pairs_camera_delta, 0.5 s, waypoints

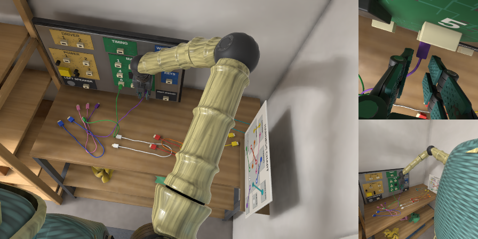R -167 -127 1279, -6 38 92, 99 15 0, 27. Camera 1954, 8 -52 -85

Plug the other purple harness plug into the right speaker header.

position x=-24 y=+54 z=-55 rotation rx=-0.2 ry=+0.2 rz=+0.7 grip=+5
